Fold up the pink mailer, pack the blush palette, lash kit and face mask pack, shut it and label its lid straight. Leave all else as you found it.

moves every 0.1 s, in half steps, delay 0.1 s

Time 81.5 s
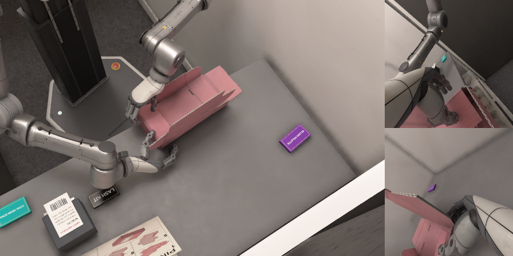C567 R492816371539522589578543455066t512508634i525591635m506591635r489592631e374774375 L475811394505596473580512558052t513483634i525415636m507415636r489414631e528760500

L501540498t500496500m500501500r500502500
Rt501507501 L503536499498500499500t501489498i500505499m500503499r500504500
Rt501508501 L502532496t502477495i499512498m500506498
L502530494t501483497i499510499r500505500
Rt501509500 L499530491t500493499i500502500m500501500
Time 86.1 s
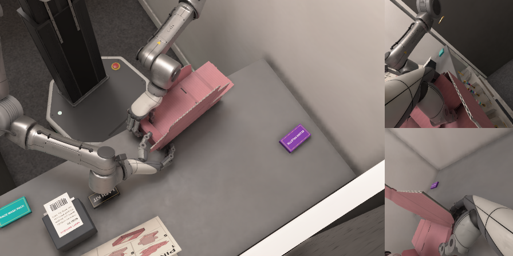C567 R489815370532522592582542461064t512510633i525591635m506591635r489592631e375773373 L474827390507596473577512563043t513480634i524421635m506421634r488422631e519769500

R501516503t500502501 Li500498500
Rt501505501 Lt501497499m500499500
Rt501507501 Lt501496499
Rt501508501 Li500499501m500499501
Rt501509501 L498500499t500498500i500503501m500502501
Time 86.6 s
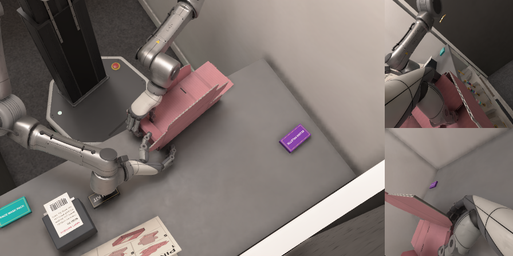C567 R490816370532522592581544462069t511505634i525591635m506591635r489592631e377773373 L474827390507596473576513564048t513483634i524418635m506419635r488419631e519770500

Rt502510500 L497500497t501491499i500503500m500501500r500501500
Rt502511500 L495500496t502476496i499511498m500505499r500503499
R496512505t502512500 L493500495t504462490i499517496m500508498r500505499
Rt502513500 L494500493t504462488i499518495m500509497r500505499
Rt502514500 L494498493t504462487i499520495m500510497r500504500
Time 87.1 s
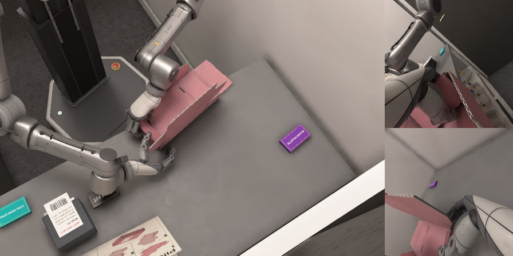C567 R490816370532522592581544462069t511506634i525591635m506591635r489592631e377773373 L473828389507596473575513565037t514477634i524424634m506423634r488423631e518770499

R497508507495500496500t502515500 L493496495t503463487m500509498r500504500
R497502507t503516500 L494494493t503463487
R498498506 L494494493t503462487m500507499r500504499
R498496504t502515500 L494496493t503462486
R500496504 L493496495t503462486m500506498
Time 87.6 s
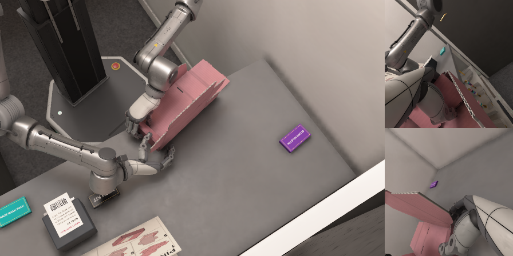C567 R489815370531522592582543462064t512511634i525591635m506591635r489592631e376773373 L472828388506596473575513565034t514477634i524426634m506426634r488426630e517771498

L493494497t503462486m500506498
Rt500502500 L496496498t502467488i499515496m500505498
Rt500498500 L496498498t502465487m500506498
Rt499495500 Lt502468490i499514497m500505499r500503500
Rt499494500 L499496502t502465488i499516496m499506499
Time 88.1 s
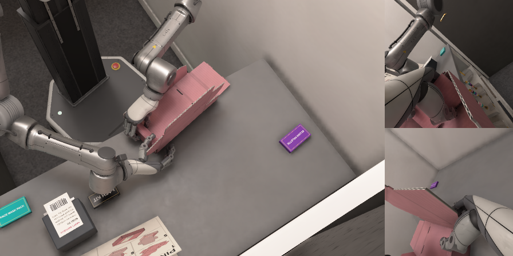C567 R489815370532523592582542461054t514521634i525591635m506591635r489592631e375773373 L471828386507596473575513564034t514476634i524426634m507425634r488425631e516771496

Rt499493500 Lt502463486i499517495m499507498r501504499
Rt499493500 L500496504t502463487r501505499
Rt499494500 L500496504t502463487
Rt499495500 Lt502463487m500507498
Lt502463486
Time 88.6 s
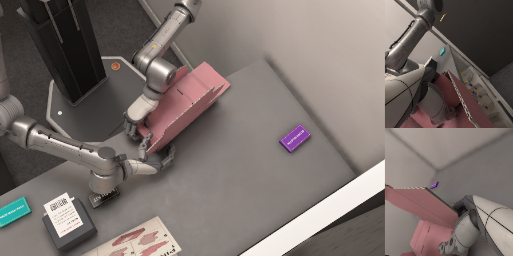C567 R489815370532523592582542461064t512511634i525591635m506591635r489592631e375773373 L471828386507596473575513564034t514476634i525426634m506425634r489425631e516771496

L499500502t502463486
Lt502463486
Lt502463486
Rt500501500 Lt502463487
Lt501463487
Lt501463486
Rt500501500 Lt501463486
Rt500501500 Lt501463486
R499492502500496500500 Lt501463486
R496482500500492500500t500501500 Lt501463486
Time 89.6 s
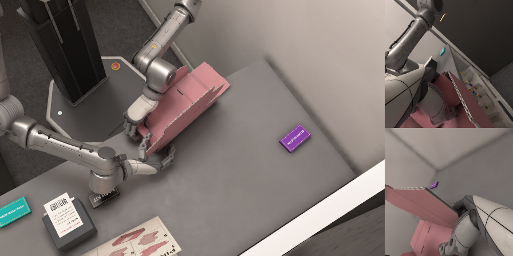C567 R489815370532523592582542461064t512510634i525591635m506591635r489592631e375773373 L471828386507596473575513564034t514476634i525426634m506425634r489425631e516771496

R493482497500492500500t500501500 Lt501463486
R492492494 Lt501465488i498516496
R493502497 L500496506501498498500t500482496i499508499m500503500r500502499
R496510500 L500490511501494498500t500500499i501500500m500501500r500501500
R499512502 L502482512500492500500t500501500i501500500m500499500r500499500
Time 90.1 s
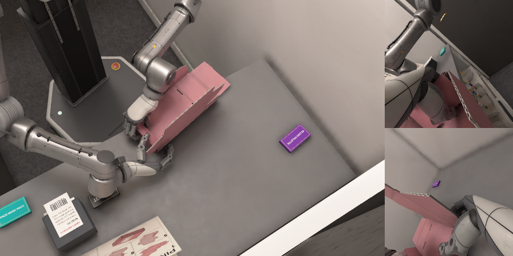C567 R488813368528522593584542465064t512511634i525591635m506591635r489592631e376771371 L471828387507596473575513565034t514476634i524425635m506425634r489425631e516771497

R501512503 L502472510i500499500
R498514504497500501500t500499500 L501474507t500498500m500499500r500500499
R497518503t500501500 L501484503i499499499m500500499r500500499
R497512501 Lt500502499i500495500m500495500r500496500
R497514503t501504500 Lt499504499i500493500m500493500r500494500
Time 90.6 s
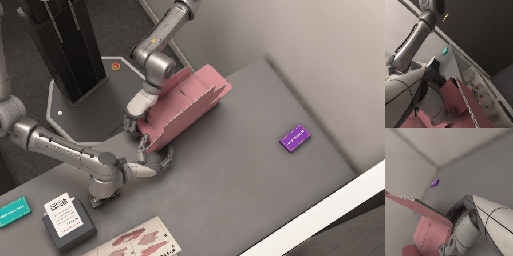C567 R488816369528522593583543465067t512508634i525591635m506591635r489592631e378772372 L471823388508596473573513567040t514480634i525423635m507423635r489422631e516771499

Rt501505500 Lt500503500i500494501
Rt501506500 Lt500501500i500498500m500498500r500498500
Rt501507500 Lt500499500m500501500
Rt501508501 Lt500498500i500502500
Rt501509501 Lt500498501
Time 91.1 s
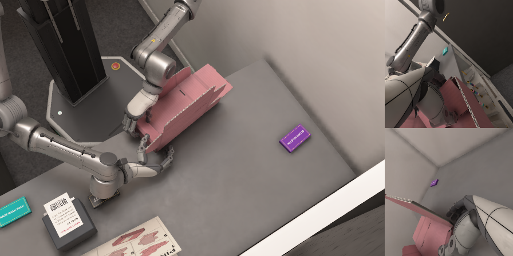C567 R488816369528522594583544465068t511507633i525591635m506591635r489592631e378772372 L471823388508596473573513567049t513483634i525417635m507417635r489417631e516771499

R495512502t502510501 L501498503500502500500t500497501
L506498507500504500500
R492502503497502497500t502511500 L506498507
R490488504497506497500t502512500 Lt500498500
R494482508 L501500503
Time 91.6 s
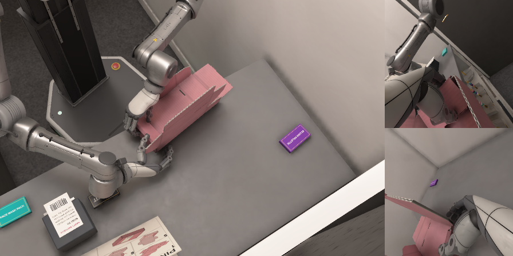C567 R487816369529522593582544464064t512510634i525591635m506591635r489592631e377772372 L472823389508596473574513566046t514480635i525418635m507417635r489417631e518770499

R504484512
R506494511t500498500
R503508508t499493500 Lt500500499
R500514504t499493500
R501512503t499495500
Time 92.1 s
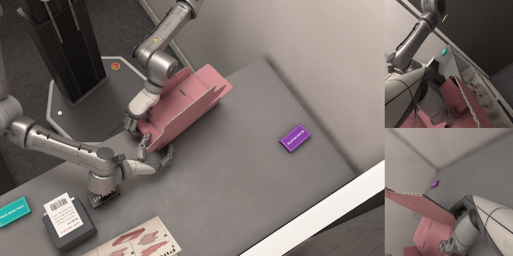C567 R488815370530523593582542463060t513514634i525591635m506591635r489592631e375773373 L472823389508596473574512566046t514479634i525418635m507417635r489417631e518770499

R499510502
R497512503t500498500
R497512503 Lt500501500
Rt500499500 Lr499501500
Li500500501m500501501
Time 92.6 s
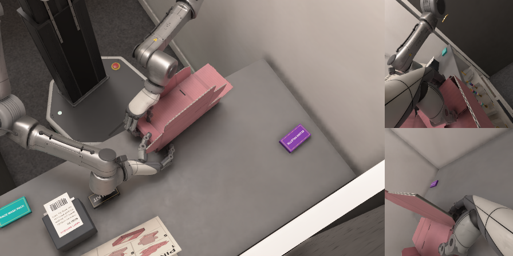C567 R489816370530522593582543463065t512510634i525591635m506591635r489592631e376773373 L472823389508596473574512566047t514480634i525418635m507417635r489417631e518770499

hold
Lm500500501
Rt500501500 L499498502498502499500i500502500m500501500
L499500502t501488499i499508499m500504499r500502500
L497502501t502475495i499516497m500508498r500503499
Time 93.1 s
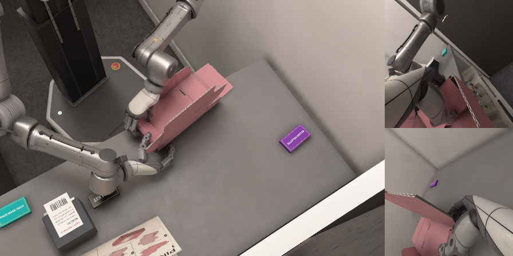C567 R489816370530522593582544463065t512509634i525591635m506591635r489592631e377773373 L472823389508596473575513565047t513481634i525418636m507418636r488417631e518770499

R492508503497500497500t500502500 L496502500t503464489i498522494m500512496r500506499
L496504498t502471490i499522493m500512496
L498504499t500478492i498524493m500515496r500504500
L498504499t500479492i498524493r501504500
L498506499t500478492m499513497
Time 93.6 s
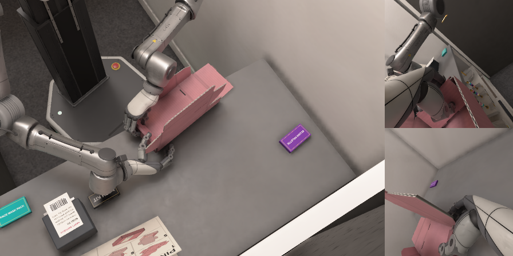C567 R489816370531523592582543462064t512510634i525591635m506591635r489592631e376773373 L471824388508596472575513565021t517463631i524427635m507426634r488423631e517771499

L498506499t500477491r500504500
L499508497t499476490r500504500
L499508497t499476491i499519494m500509497
Lt499478491i499517494r500504499
Lt498479492i499516495m500507498
Lt497481493i498514495m500506498
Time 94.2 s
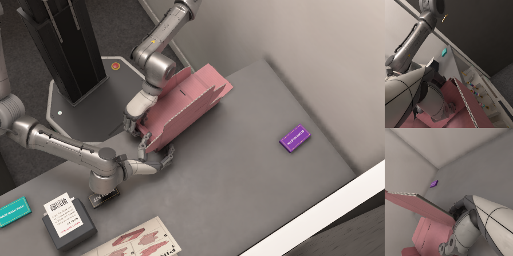C567 R489816370531523592582543462064t512510634i525591635m506591635r489592631e376773373 L471824388508596472574513566020t516465632i525430634m506428634r489427631e517771498

Lt497484494i499513496r500502500
R496506500t500502501 L500506500t498476491i498517495m500508498r500503499
R496502500 L499500497502502501500t498474490i498518494
R494498498 L497498497t498471489i498520493m500511497r500504499
R494496500 L498496495t498471488i498521493
R495496502t500501500 L495496496t498470488
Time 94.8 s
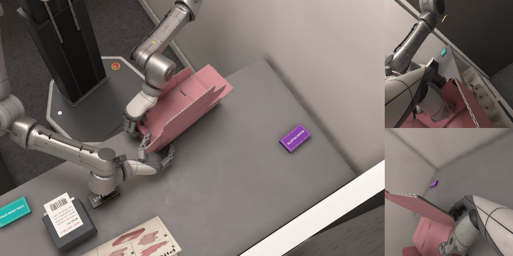C567 R489816370530523592582543462063t512511635i525591635m506591635r489592631e376773373 L470823387507596473575512565019t516465632i524431634m507430634r489428630e517770497

R497496503 L494496498498500499500t498470488
Rt500499499e502494494 L496496500t497470488
L496496500t497470487i499519493r500503499
L496498498t497470487
Rt500499500 Lt497470487
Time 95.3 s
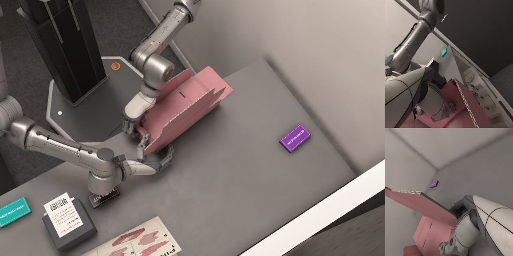C567 R488816370531523592583542462063t512511634i525591635m506591635r489592631e375772372 L470823386508596473575512565018t516466633i525431635m507430634r489429631e516771496

L498498499t496470487m499509497
Lt496470487
Lt496470487
L498500504t496470487
L498502504t495470487
Lt495470487
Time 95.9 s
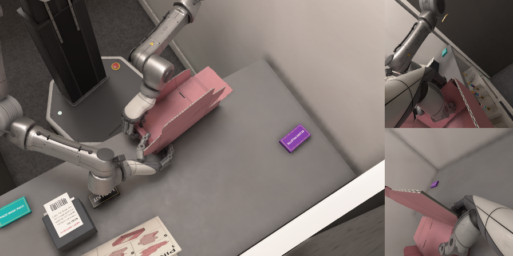C567 R488816370531523592583542462064t512511634i525591635m506591635r489592631e375772372 L469823386508596473575512565018t516466633i525432635m506430635r489429630e516771496

Lt495470487
Lt495470487r500503499
Lt494470487
Lt494470487
Lt494470487
L499500502503502497500t494470487
L497498501508502490500t493470487
R501498503 L496496500512500488500t493470487
L496494500512500488500t493468486i497520493m500510497
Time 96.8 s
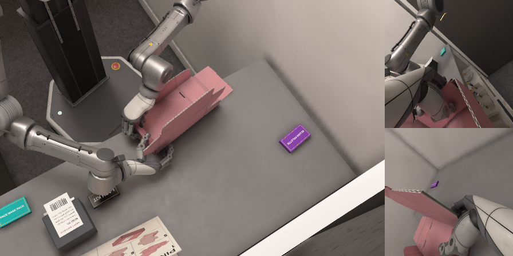C567 R488816370531523592583542462064t512511634i525591635m506591635r489592631e375772372 L469823386511596476575508565018t516466633i525432635m506431634r489430630e516770493

L497492501508500490500t493467486
L499494502t493467486r500502500
Lt493467486m500508498
Lt493467486
Lt492467485r500502499
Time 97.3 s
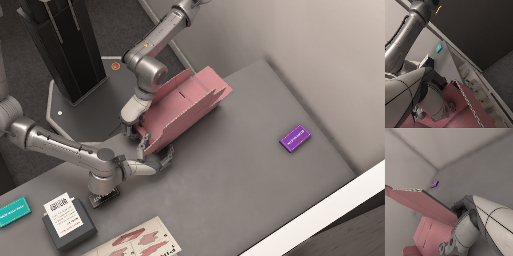C567 R488816370531523592583542462064t512511634i525591635m506591635r489592631e375772372 L469822385517597482575499566017t516466633i524433635m507432635r489431630e515768489

Lt492467485r500503499
Lt492467485
Lt492467485
Lt492467485
Lt492467485
Lt492467485
R496496498500502500500 Lt492467485
R492492492 Lt492467485
R492496494 Lt492467485
R496506498 Lt495468487i498518494
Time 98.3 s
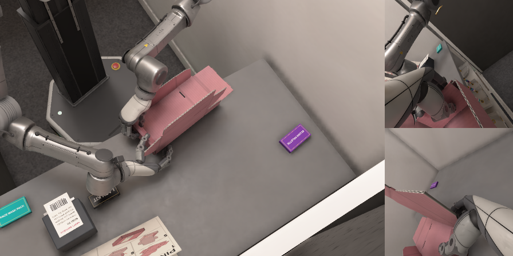C567 R487815368532523592582542462064t512511634i525591635m506591635r489592631e374772372 L469822385517597482575499566017t516466633i524433635m507432635r489432630e515768489

R499512502 L501500503497502503500t495484495i499509498m500504499r500501500
R499512502 L503504503492502508500t500501500i500500499m500501500r500500499
R498510504 L505508504488500512500i500500499m500500499r500499500
Rt500503500 L505516504488500514500i500500499m500499499
R497508501498500499500 L506524502492502510500t500499500i500499500r500499500
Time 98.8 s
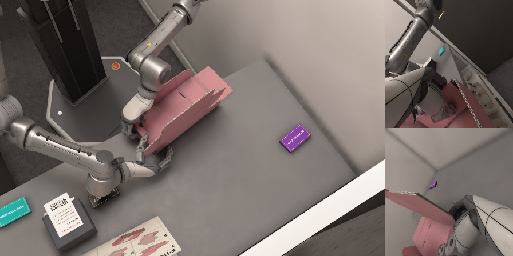C567 R487816368532522592582543462066t512508634i525591635m506591635r489592631e375772372 L469823386510596476576508565022t515469633i525431635m507431635r489430630e516769492

Rt501504500 L502524501t500499499m500499500r500499500
R496502500 L500518500499500502500t500502499i500496500m500496500r500495500
R495496502t501505500 Lt500502500i500498500m499498500r500496501
R495490502t501506500 Lt501486498i499507499m499504499r500499501
R497488501 Lt502480496i499511497m499507498r500501500
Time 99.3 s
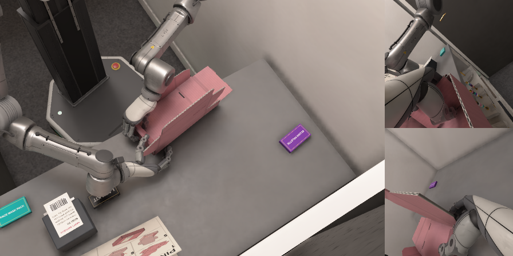C567 R487816368532523592582543461064t512510634i525591635m506591635r489592631e374772372 L470827385507596473576512564030t515474633i525427635m507427635r489425631e515771495

R499490502 Lt502481495i499511497r500502500
Rt500499500 Lt501483495i499511497m500506498r500502500
Rt500497500 L499494502t501483495m500506498r500502500
L497492501t501482495i499511497r500502500
Lt501480494i499512497m500507499r500503499
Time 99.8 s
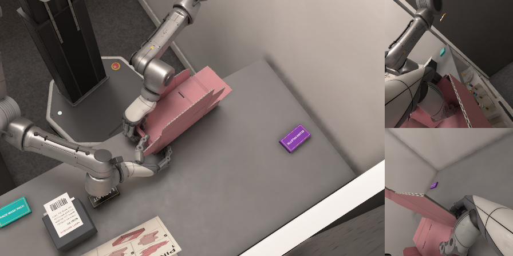C567 R487815368532523592582542461063t512512634i525591635m506591635r489592631e373772372 L469827385507596473576512564022t516468633i524431635m506430634r489428631e515771495

L497496501t501479493i499512496m500507498
L497496501t501477493i499514496m500508498
Lt501476492
L499498502t501475491i498514495m500508497
Lt501473490i498515495m500509497r500502500
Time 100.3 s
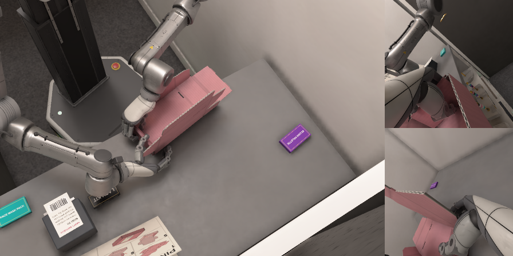C567 R487815368532523592582542461064t512511634i525591635m506591635r489592631e373772372 L469826385507596473576512564019t516467634i525432635m507431635r489429630e515771494

L499500502t502472490i498516495
Lt502471489m499509497
L498500504t502469488i497517494m499510497r500503500
L498502504t502468487i497518493m499511496
Lt502467486i497519493
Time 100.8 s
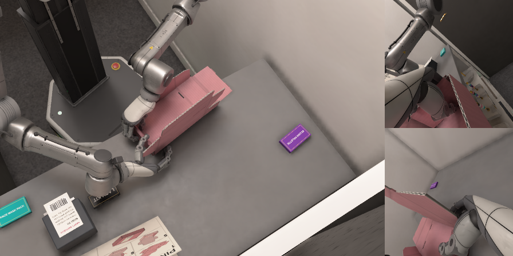C567 R487815368532523592582542461064t512511634i525591635m506591635r489592631e373772372 L469827385507596473576512564018t516466634i525433635m506432635r489431631e515771494

Lt502466486i498520493m500511496r500504499
L501498503t502465485
Lt502464483i498520492m500511495
Lt502464483
L499496502502500496500t502464484m499511496
L497492501508500490500t502464484
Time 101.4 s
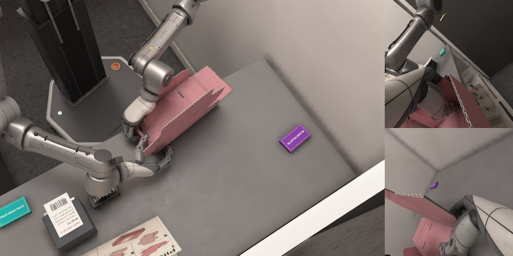C567 R487815368532523592582542461064t512511634i525591635m506591635r489592631e373772372 L469827385507596473576512564016t516466634i525434635m507433635r489432631e515771494

L496490500512500488500t502464483
L496490500512500486500t502464483
L497492501509500489500t502463483
Lt502463483
Lt502463483
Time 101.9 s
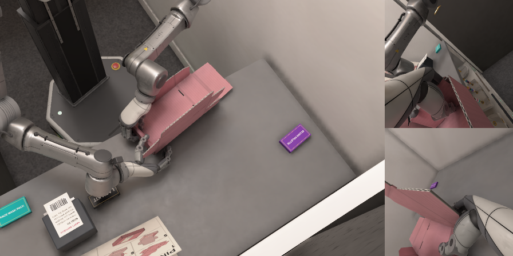C567 R487815368532523592582542461064t512511634i525591635m506591635r489592631e373772372 L468826384517597481576499565016t516466634i525435635m506434635r489433631e514769489

Lt502463483
Lt502463483
Lt501463483
Lt501463483
Lt501463483
Rt500499501 Lt501463483
Lt501463483i497518493
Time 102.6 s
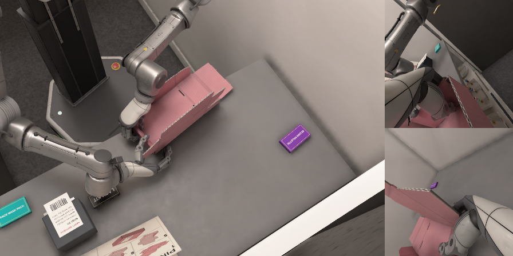C567 R487815368532523592582542461064t512511634i525591635m506591635r489592631e373772372 L469826384517597482576499565015t516466634i525435635m506434635r489433631e514769488

Lt501463483r500502500
Lt501463483
Lt501463483
L498496504t500463483r500503499
Rt500500499 Lt500463483
